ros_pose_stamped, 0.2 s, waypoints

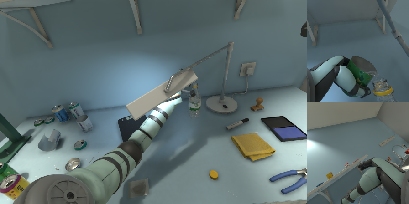R 389 47 550, 26 96 13, 90 -29 33, 81, tips 13 -10 103, 18 89 104, 3 90 105. L 759 448 224, 90 4 -44, -35 -53 -77, 59, tips 12 -5 104, 18 -82 106, 3 -71 105. Camera 164 66 566, 54 63 -56, 69 -71 -14
right_pose: {position: {x: 0.3892, y: 0.0466, z: 0.5500}, orientation: {x: -0.449, y: -0.483, z: -0.666, w: 0.350}}
right_gripper: {position: 0.0806}
right_thumb: {thumb_x: 0.0126, thumb_y: -0.0103, thumb_z: 0.1033}
right_index: {index_x: 0.0178, index_y: 0.0890, index_z: 0.1043}
right_middle: {middle_x: 0.0034, middle_y: 0.0896, middle_z: 0.1053}
left_pose: {position: {x: 0.7589, y: 0.4482, z: 0.2243}, orientation: {x: -0.746, y: 0.401, z: -0.457, w: 0.270}}
left_gripper: {position: 0.0589}
left_thumb: {thumb_x: 0.0118, thumb_y: -0.0048, thumb_z: 0.1042}
left_index: {index_x: 0.0178, index_y: -0.0820, index_z: 0.1064}
left_middle: {middle_x: 0.0032, middle_y: -0.0707, middle_z: 0.1053}

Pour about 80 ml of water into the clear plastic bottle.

right_pose: {position: {x: 0.3890, y: 0.0467, z: 0.5501}, orientation: {x: -0.449, y: -0.483, z: -0.666, w: 0.350}}
left_pose: {position: {x: 0.7590, y: 0.4482, z: 0.2259}, orientation: {x: -0.743, y: 0.408, z: -0.451, w: 0.281}}
left_gripper: {position: 0.0442}
left_thumb: {thumb_x: 0.0128, thumb_y: -0.0157, thumb_z: 0.1042}
left_index: {index_x: 0.0178, index_y: -0.0788, index_z: 0.1071}
left_middle: {middle_x: 0.0034, middle_y: -0.0672, middle_z: 0.1050}
